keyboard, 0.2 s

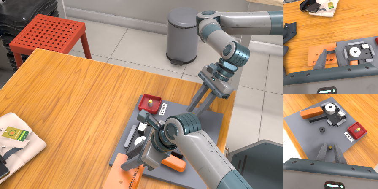R 173 953 818, -49 83 -25, -46 0 89, 28. L -53 872 563, -55 82 18, 32 0 95, 35. Camera 1006, -1 72 69, 100 2 0

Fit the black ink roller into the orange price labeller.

R> x28 L> x11
